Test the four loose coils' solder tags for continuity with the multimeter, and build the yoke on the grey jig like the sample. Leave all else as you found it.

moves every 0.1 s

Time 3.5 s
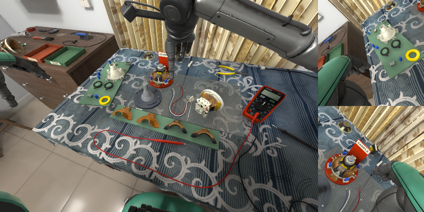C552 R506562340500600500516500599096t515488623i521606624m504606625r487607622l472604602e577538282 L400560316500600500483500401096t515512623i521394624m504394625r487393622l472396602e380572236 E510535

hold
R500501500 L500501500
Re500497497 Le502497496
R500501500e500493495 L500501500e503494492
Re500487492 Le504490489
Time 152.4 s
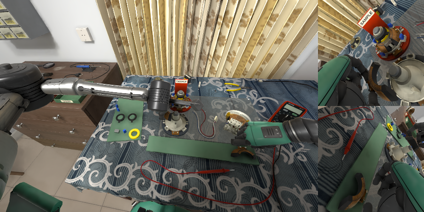C547 R567611299499598521401496513022t517521606i517573607m506544574r490540566l478540559e623538217 L494603331484599504486501401011t518471606i518435607m506455563r490457556l478459551e413543308 E518536

R500500500 L500531500e503510500
L500519499
L500508499
hold
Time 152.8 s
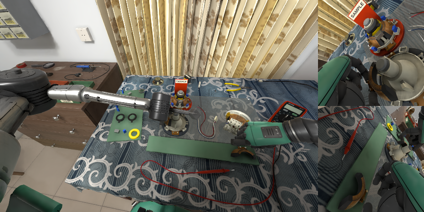C547 R567611299499598521401496513022t517521606i517573607m506544574r490540566l478540559e623538217 L494609331484599504485501401011t518471606i518435607m506455563r490457556l478459551e414546308 E518536

L500499500
hold
L500500500
L503503499501499501500
L505506499
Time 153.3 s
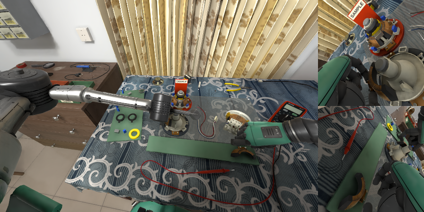C547 R567611299499598521401496513022t517521606i517573607m506544574r490540566l478540559e623538217 L495610331484599504486502401011t518471606i518435607m506455563r490457556l478459551e414546308 E518536

L506508498501499501500
L505508499
L504507499
L503506500
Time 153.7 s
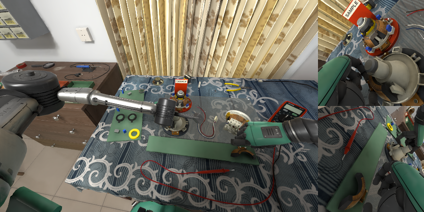C547 R567611299499598521401496513022t517521606i517573607m506544574r490540566l478540559e623538217 L497614330483598505487502401011t518471606i518435607m506455563r490457556l478459551e418548309 E518536

hold
Lt503476487
hold
hold
L500500499
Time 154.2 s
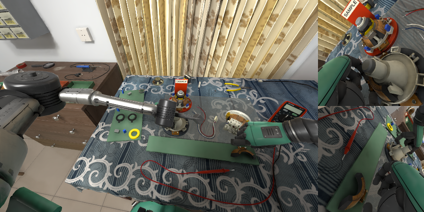C547 R567611299499598521401496513022t517521606i517573607m506544574r490540566l478540559e623538217 L497614330483598505487503401011t518471606i518435607m506455563r490457556l478459551e418549309 E518536

L500501499500501500500
L501503499
hold
L500502500
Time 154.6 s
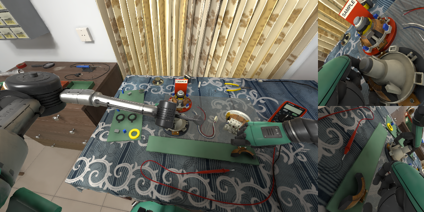C547 R567611299499598521401496513022t517521606i517573607m506544574r490540566l478540559e623538217 L497615330483598505486502401011t518471606i518435607m506455563r490457556l478459551e418549309 E518536

L500500500
hold
hold
hold
Lt502481491i503519489
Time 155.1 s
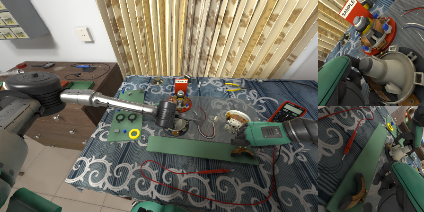C547 R567611299499598521401496513022t517521606i517573607m506544574r490540566l478540559e623538217 L497615330483598505486502401011t518471606i518435607m506455563r490457556l478459551e418549309 E518536

Lt501493497i501508497
Lt500501500i499500500
Lt500501500i499500500
Lt500502499i500499499
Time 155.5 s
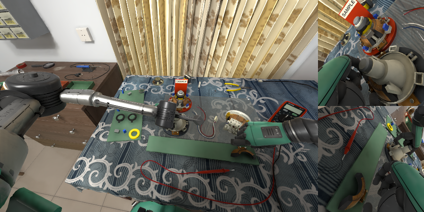C547 R567611299499598521401496513022t517521606i517573607m506544574r490540566l478540559e623538217 L497615330483598505486502401014t518473607i518433608m506455563r490457556l478459551e418549309 E518536

Lt499502499i500499499
Lt499505500i500495499m500500502r500501501l500501501
Lt498507501i499494500m500501506r500501502l501503503
Lt499504500i499496500m500500506r500502506l500501504
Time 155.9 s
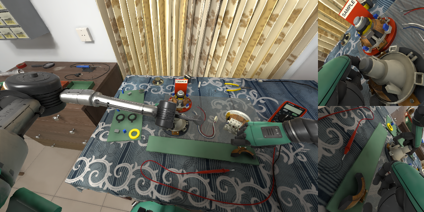C547 R567611299499598521401496513022t517521606i517573607m506544574r490540566l478540559e623538217 L497615330483598505486503401021t517478607i518428607m506456565r490458557l478460552e418549309 E518536

Li499499500m500500506r500501504l500501503
Lm500500505l500500505
L500495500t500499500m500501504r500502503
L499490499m500501503r500502504l501500504
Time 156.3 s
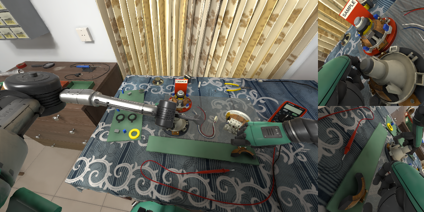C547 R567611299499598521401496513022t517521606i517573607m506544574r490540566l478540559e623538217 L497615330483598505486502401022t517479606i517427607m506456573r490460562l478461557e418549309 E518536

L500483499
L500479500500500501500m500500501r500500502
L500479501r500499501e499487502
L500484500r500499501e499490501
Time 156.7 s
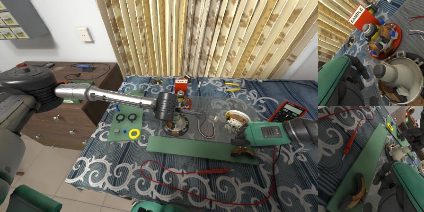C547 R567611299499598521401496513022t517521606i517573607m506544574r490540566l478540559e623538217 L497607330482598505486503401021t517479606i517427607m506457574r490460565l479461559e418546309 E518536

L500491500
hold
hold
hold
R500505500 L493500506500500499500t500497500i500503500
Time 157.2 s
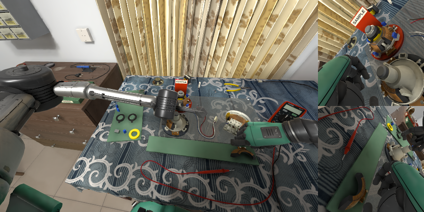C547 R567612299499598521401496513022t517521606i517573607m506544574r490540566l478540559e623538217 L497606330482598505486502401021t517478606i517427607m506457574r490460566l479461559e418545309 E518536

R500510499 L485500513t501495500i501505500
R499513499 L473501524500499498500
R499512499 L465501532500499497500i500504500
R499511500 L459502537500499496500e462493479
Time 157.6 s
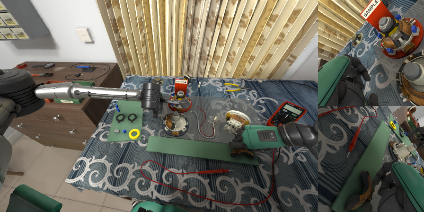C547 R567617299499598521401496513022t517521606i517573607m506544574r490540566l478540559e623539218 L486606341485599505487503401014t517473606i517433607m506457574r490460566l479461559e408544305 E518536

R500509500t500503500i500497500 L457502539500499496500t500499500i500502500e465493478
Rt500505500i500495500 L457502540501498496500i500503499e470495478
L457501540501498496500t500491497i502510496m500500498r500499498l500500498e474496479
Ri500495500 L457501539501498496500t500500499i500501500m500499500r500500501l501500500
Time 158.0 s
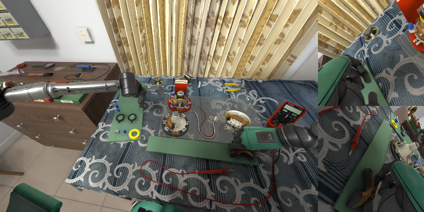C547 R567618299499598521401496513016t517525606i517569608m506544574r490540566l478540559e622540219 L470607356491599505489504401006t517469605i518439605m506457573r490460565l479461559e396542296 E518536

Ri500495500 L456502539500499497500t500501501i499497502m500500501r500500501l500500501
R500500500t500500499i500497499 L457501540501499497500i499495502m500500501l500500501
Rt501507497i502492496m500500497r500500497l501500498 L457502540501499496500t500501501
Rt501510496i502490495 L457502539501498496500
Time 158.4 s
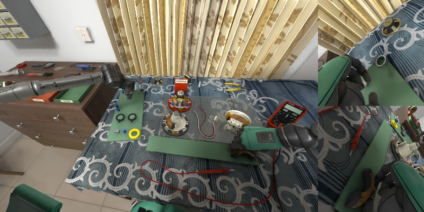C547 R567618299499598521401496513013t517526606i518565607m506544573r490540566l478540559e623540219 L455608370495600505491504401011t517472607i518435608m506457574r490460566l479461560e390541290 E518536

R500499500m500500497r500500497l501500497 L457502539500498496500
R500496500t501512496i502488496m500500497r500500497 L459502537500498497500e500497500
R500492500t501513496m500500497r500500497l501500498 L464503533501499497500
R500487500t501513495i502486494m500500497r500500497l500500498 L476506523
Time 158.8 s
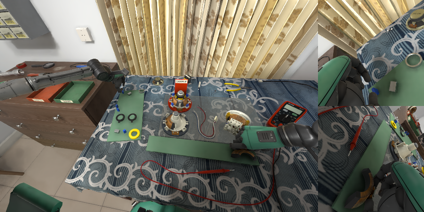C547 R567617299499598521401496513011t517528606i518565608m506544569r490540561l479540555e623539218 L437609386500600505493505400011t517472607i518435608m506457574r490460566l479461560e390541290 E518536

R500486499t502514494i502485493m500500497r500500497l500500498 L486511512
R500489499t502516493i503484492m500500497l500500498 L495508504
Rt502518492i503482490m500500497r500501497l500501498
R500499500t502521490i504479488m500500497l500501498
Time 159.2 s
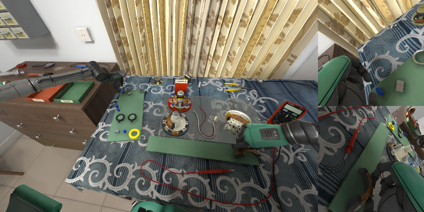C547 R567613299499598521401496513010t516529606i527563608m506544565r490540558l479540553e623539217 L435612388500600505493505400011t517472607i518435608m506457574r490460566l479461560e390542291 E518536

Rt503523488i499478486m500501498
Rt507525487i497477484r500501499l500501499
R497498502500503500500m500501499l500501499
R491494506500509500500r499502499
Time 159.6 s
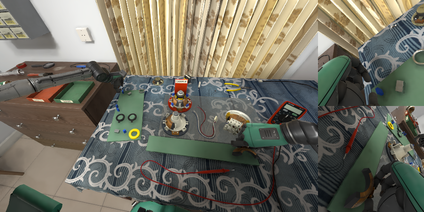C547 R566613300499598521401496515011t518528607i518564607m506545563r490541557l478542551e623539217 L435612388500600505493505400011t517472607i518435608m506457574r490460566l479461560e390542291 E518536

R485491509500515500500t504526485i505476485
R482490511499519500500e499491508
R481490512499520501500
R480490513500520501500
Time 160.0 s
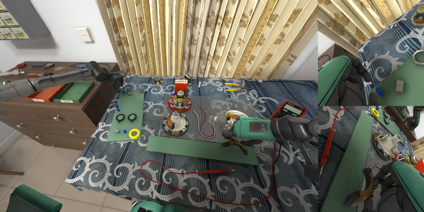C547 R560610304504598519408496540011t518529607i518564607m506545563r490542556l478542551e622536220 L435612388500600506493506400011t517472607i518435608m506457574r490460566l479461560e390542291 E518536

R480492513500520501500
R480493513500521500500
R480494513500521500500
R479494513500521501500
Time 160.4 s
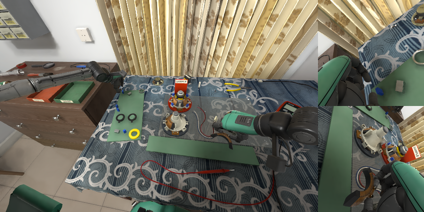C547 R553608308509598517421497561011t518529607i518564607m506545563r490542556l478542551e621533227 L435612388500600505493505400011t517472607i518435608m506457574r490460566l479461560e390542291 E518536

R479494514500521501500
R479495514500521501500
R479495514500520501500e489503529
R480496514500520501500e487503530
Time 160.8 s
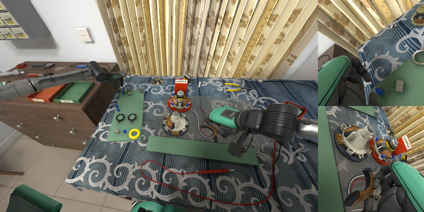C547 R544606314513598513443496582011t519529607i518564607m506545563r490542556l478542551e617535237 L435612388500600506493505400011t517472607i518435608m506457574r490460566l479461560e390542291 E518536

R480496514501521501500e484504532
R479497514501521501500
R479497514500521501500 L500500500
R480497514500520500500
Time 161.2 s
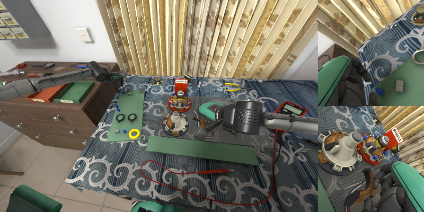C547 R536605320515598509469496595011t519529607i518564607m506545563r490542556l478542551e611537250 L435612388500600505493505400011t517472607i518435608m506457574r490460566l479461560e390542291 E518536

R480498513500520500500
R480500514500520500500
R479501514501520501500
R479502514501520501500e468506529
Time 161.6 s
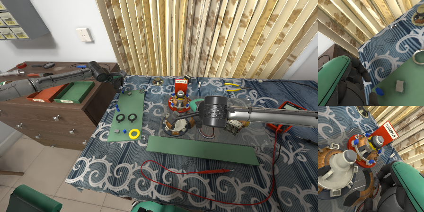C547 R528605325517598505496496600011t519529607i518564607m506545563r490542556l478542551e600540263 L435612388500600505493505400011t517472607i518435608m506457574r490460566l479461560e390542291 E518536

R482505512501518500500e471505524
R487509508500513500500e476507517
R493510504500507500500e486507509
hold
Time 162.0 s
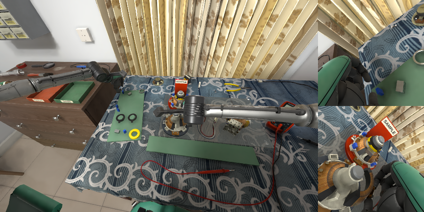C547 R523609328517598502512496599011t519529607i518564607m506545563r490542556l478542551e590543270 L435612388500600505493505400011t517472607i518435608m506457574r490460566l479461560e391542291 E518536

R500502500
hold
hold
R497503500499497500500
R495507500497493499500
